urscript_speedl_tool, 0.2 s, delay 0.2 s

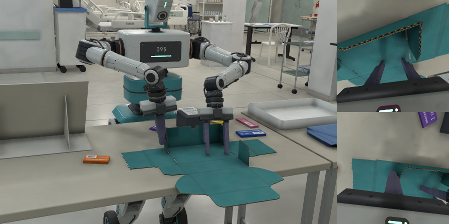R -6 557 1439, 13 99 4, 94 -13 32, 0. L 204 588 1430, 6 92 -39, 99 0 15, 62. Base. Camera 607, 1 29 96, 100 -3 0

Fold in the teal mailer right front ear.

speedl(in_tool([0.072, 0.114, 0.041, -0.01, 0.00, 0.02]), a=5) # right
rq_move(255) # right
speedl(in_tool([0.000, 0.000, 0.000, 0.00, 0.00, 0.00]), a=5) # left
rq_move(132) # left
set_base([0.000, 0.000, 0.00])
